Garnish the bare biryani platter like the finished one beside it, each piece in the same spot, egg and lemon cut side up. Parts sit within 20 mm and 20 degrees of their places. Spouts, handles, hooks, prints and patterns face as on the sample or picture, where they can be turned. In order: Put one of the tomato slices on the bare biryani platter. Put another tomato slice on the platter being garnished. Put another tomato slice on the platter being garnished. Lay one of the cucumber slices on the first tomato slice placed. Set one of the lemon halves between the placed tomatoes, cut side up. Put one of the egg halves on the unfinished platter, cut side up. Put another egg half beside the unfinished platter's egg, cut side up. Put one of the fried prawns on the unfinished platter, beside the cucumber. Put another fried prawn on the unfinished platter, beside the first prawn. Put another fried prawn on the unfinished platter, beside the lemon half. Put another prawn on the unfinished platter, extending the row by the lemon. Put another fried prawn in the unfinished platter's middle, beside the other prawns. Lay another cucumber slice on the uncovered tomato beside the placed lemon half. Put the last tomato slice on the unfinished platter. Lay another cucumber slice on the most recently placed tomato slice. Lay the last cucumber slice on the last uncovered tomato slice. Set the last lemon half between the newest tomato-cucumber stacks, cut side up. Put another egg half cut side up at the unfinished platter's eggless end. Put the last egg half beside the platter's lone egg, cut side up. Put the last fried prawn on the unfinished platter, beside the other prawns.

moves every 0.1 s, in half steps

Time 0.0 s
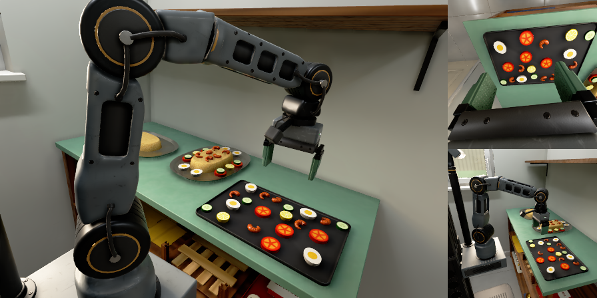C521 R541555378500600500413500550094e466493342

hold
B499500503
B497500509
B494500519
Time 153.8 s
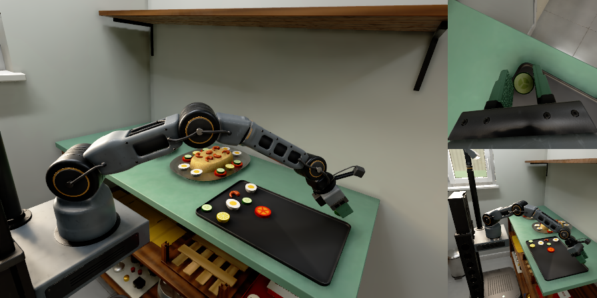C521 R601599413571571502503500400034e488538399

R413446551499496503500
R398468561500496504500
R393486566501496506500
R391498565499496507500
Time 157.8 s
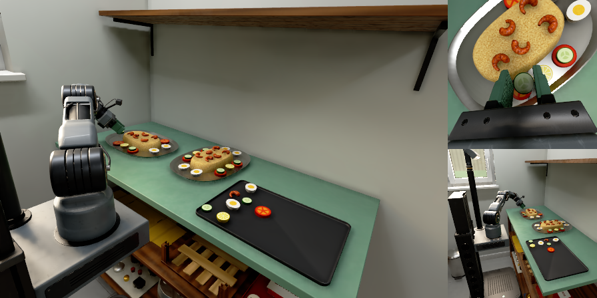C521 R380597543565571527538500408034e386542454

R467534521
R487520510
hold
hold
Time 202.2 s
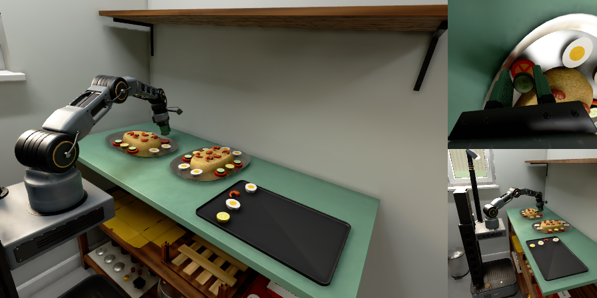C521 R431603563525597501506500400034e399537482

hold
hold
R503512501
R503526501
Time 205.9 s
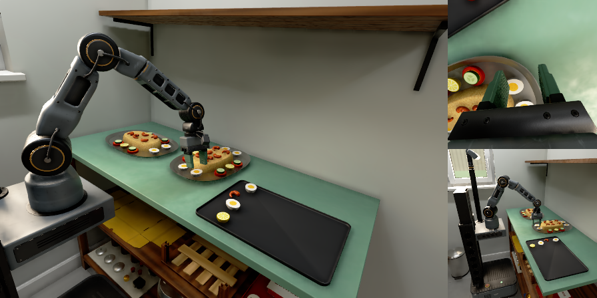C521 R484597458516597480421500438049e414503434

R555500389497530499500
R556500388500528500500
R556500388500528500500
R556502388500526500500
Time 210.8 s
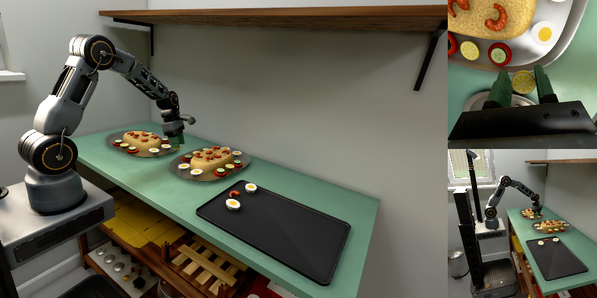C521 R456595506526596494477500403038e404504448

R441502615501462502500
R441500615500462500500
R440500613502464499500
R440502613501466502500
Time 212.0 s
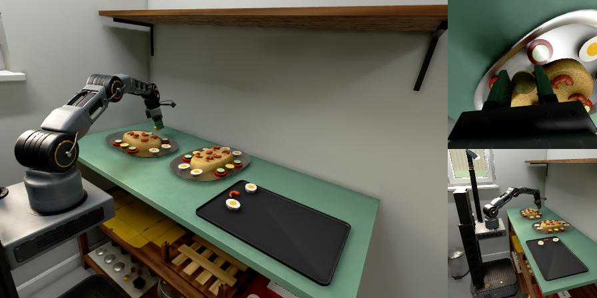C521 R420599571524597510538500407038e394538484

R492516521
hold
R500500500
hold
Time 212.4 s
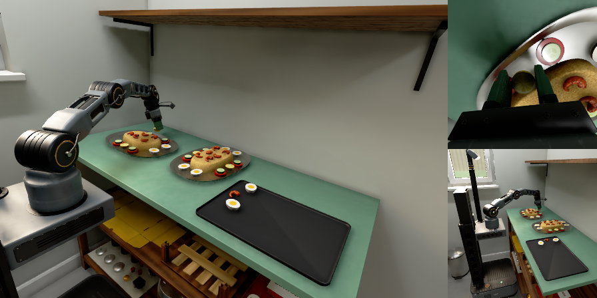C521 R419601574524597510539499408038e394543486

hold
R498516501
R497534503
R497546503
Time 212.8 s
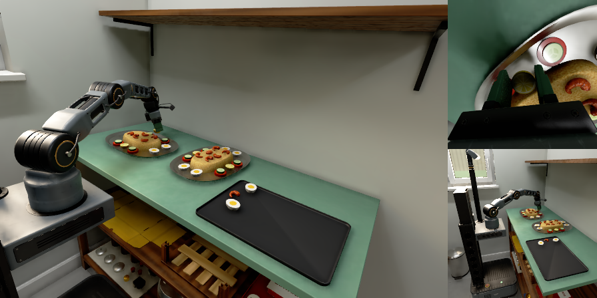C521 R419603574524597510539500408038e394544486

R498542501
R499534498
R500524500
R500512500
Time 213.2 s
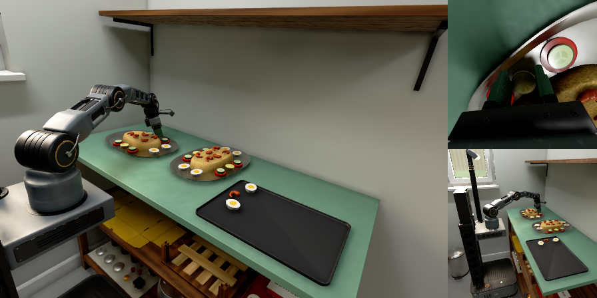C521 R419611574524597510539499408038e394546487

R500506500502500499509
hold
hold
hold
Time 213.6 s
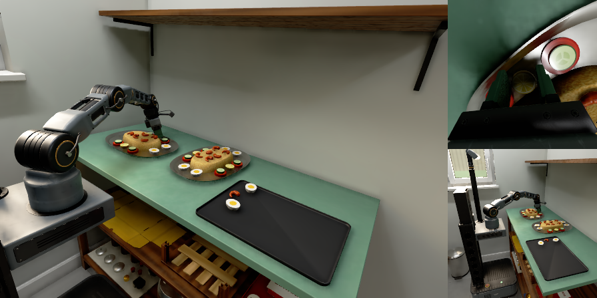C521 R419612574524596510539500408046e394546487

hold
hold
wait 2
R502480499
R504460494
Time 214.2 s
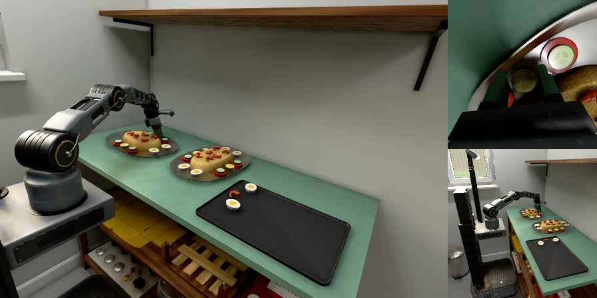C521 R419610574524596510539500408047e394546487

R516438476499506503500
R530432454499510503505
R550440428499516503500
R564460405499520503500
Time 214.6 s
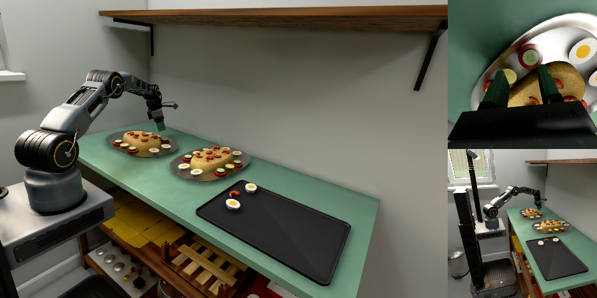C521 R426598563524597508531500405047e396532480

R570480394498522505500
R571492391498524505500
R571498391498524505500
R571500391498526505500
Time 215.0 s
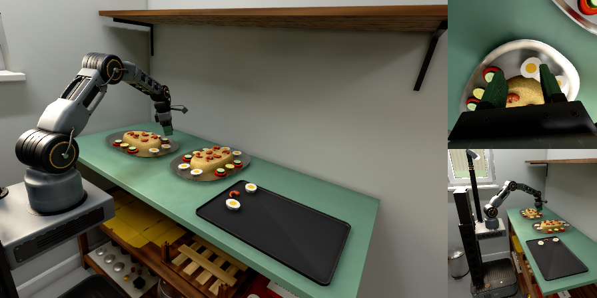C521 R439596543521598504517501401052e401517467

R570500394498528505500
R571502393498530505500
R571502393499532507500
R571500391501532506500
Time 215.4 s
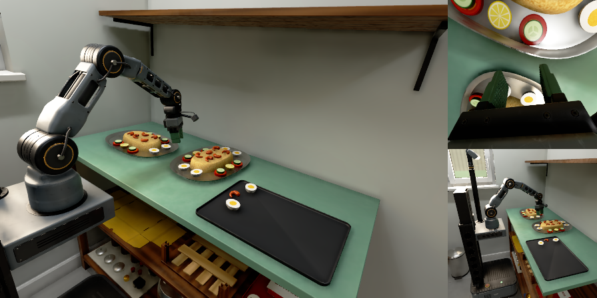C521 R456596518516599499493500400052e407510456

R569500392501532506500
R569500392501532506500
R570502394501532506500
R570500394500534504500
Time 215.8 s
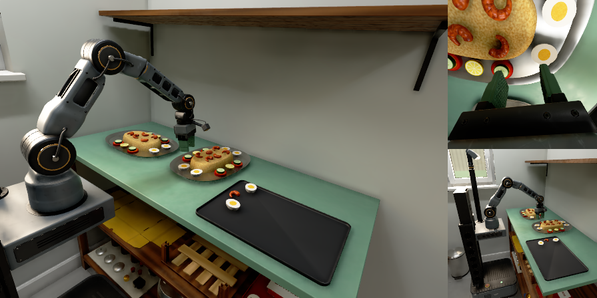C521 R470596496512599497470501405052e412506446

R570500394500534504500
R570502394501532506500
R570502396502530506500
R572500395502530506500
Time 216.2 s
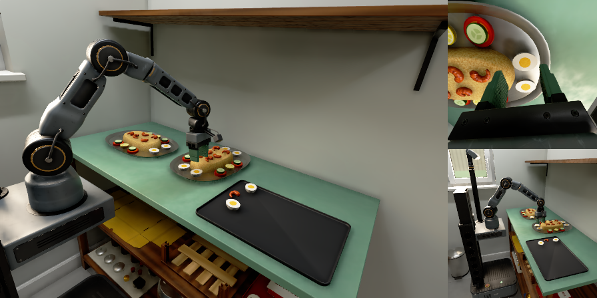C521 R483597477507600496451500413052e418506438

R570500394502530506500
R570502394502530504500
R570504396503528503500
R570504396503526503500
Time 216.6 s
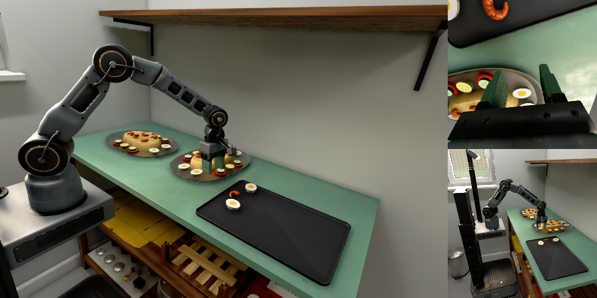C521 R500597452502600498432500426052e426509430

R570510396503522503500
R569518396501522502500
R562530406501518502500
R554540422501514502500
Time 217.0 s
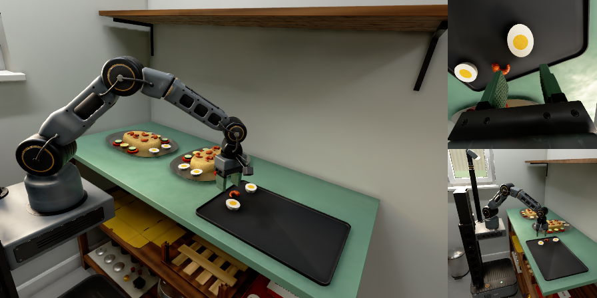C521 R513601432500600500422500437052e436516422

R534544448500510500500
R519542472500508500500
R506526493
hold
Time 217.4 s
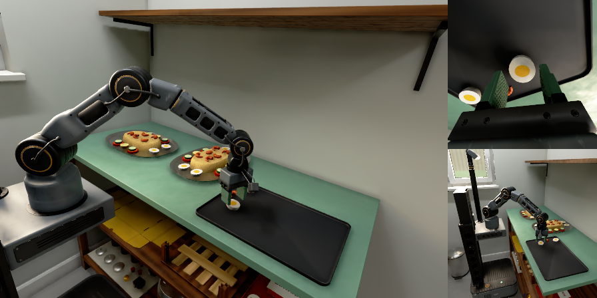C521 R517608426500600500419500441052e442521419

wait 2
R500500500
hold
R500508500500502500500
R500524500500506500500
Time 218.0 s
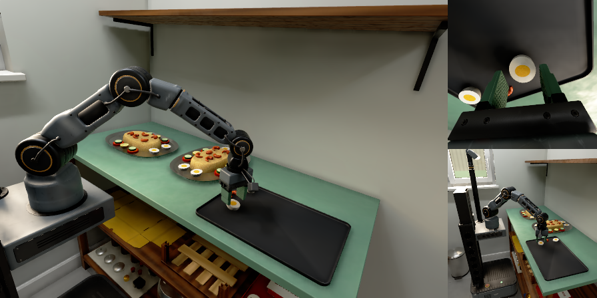C521 R517609426500600500419500441052e442522419

R499534498500506500497
R499528498
R500516500502500499496
R500508500
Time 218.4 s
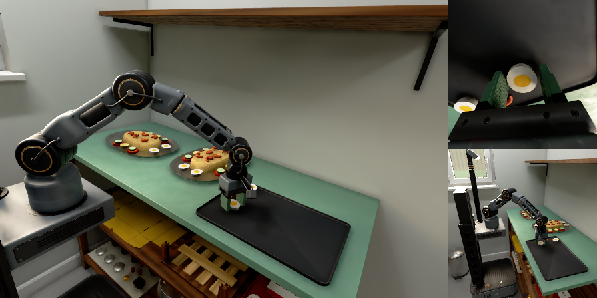C521 R517614426500600500418500443048e443524419

R500502500500500500497
hold
R501500502500500500497
hold
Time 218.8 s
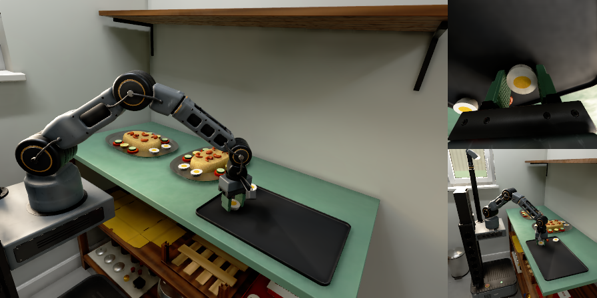C521 R517615426500600500418500443043e444524419

R500500500500500500497
hold
hold
R500480500500500500496
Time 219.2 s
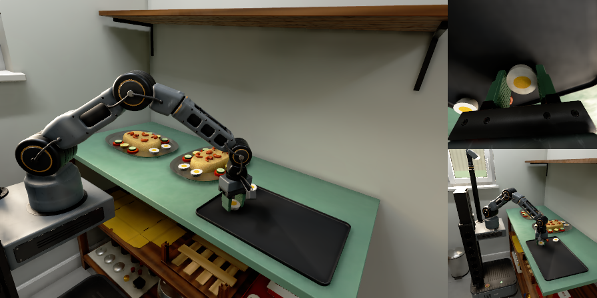C521 R517615426500600500418500443042e444524419

R495460504500500500509
R480438519
R460430539500498500500
R437440560500496500509
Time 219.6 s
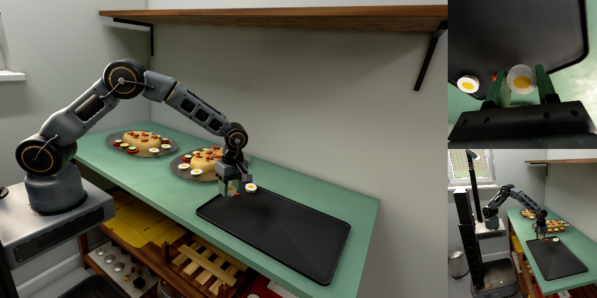C521 R513604430500600500418500443041e437517420

R420460576
R410480585500496500500
R407490588500496500500
R405498589501494502500
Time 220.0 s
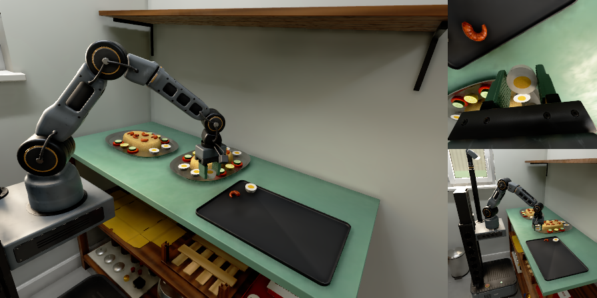C521 R493598449501600500420501440042e424507426

R407500588501494502500
R408500590501494502500
R408500590500494500500
R408500590500494500500
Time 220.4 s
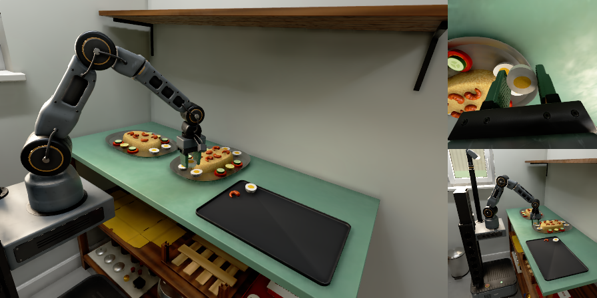C521 R474598467501600500423501437042e414502431

R407500588501494502500
R407500588501494502500
R408502590501494502500
R406502591500494500500
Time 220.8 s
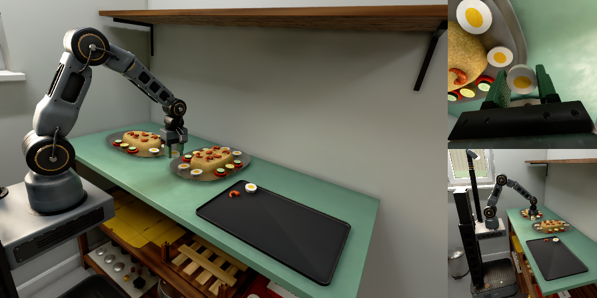C521 R454598485500600500425500433042e406500436

R408500590500492500500
R408500590501492502500
R408500590501494502500
R408500590502494499500
